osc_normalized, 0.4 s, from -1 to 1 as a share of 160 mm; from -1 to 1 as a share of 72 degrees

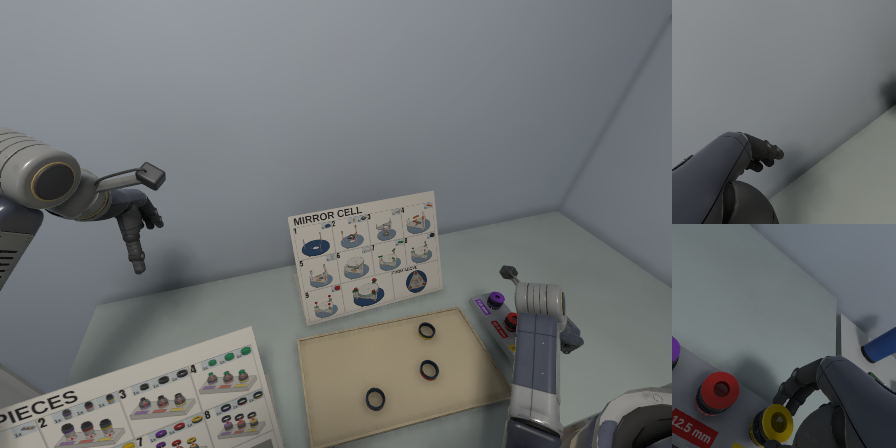R 354 -566 68, 0 1 -100, -3 -100 -1, 30, tips 14 24 124, 24 70 125, 6 68 124, -10 43 56, -21 42 51. L 567 211 364, 0 0 -100, -100 0 0, 96, tips 15 12 123, 21 -106 124, 4 -106 125, -13 -107 122, -28 -104 102. Base. Camera 115 -19 717, 76 -19 -63, -24 -97 0

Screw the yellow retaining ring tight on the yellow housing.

[-0.001, -0.002, 0.002, -0.010, 0.003, -0.560, 0.69, 0.000, 0.000, 0.000, 0.000, 0.000, 0.000, 0.000, 0.000, 0.000, 0.000, 0.000, 0.000, 0.000, 0.000, 0.000, 0.003, 0.001, -0.001, 0.000, 0.000, 0.000, -1.00, 0.000, 0.000, 0.000, 0.000, 0.000, 0.000, 0.000, 0.000, 0.000, 0.000, 0.000, 0.000, 0.000, 0.000, 0.000, 0.000, 0.000, 0.000]
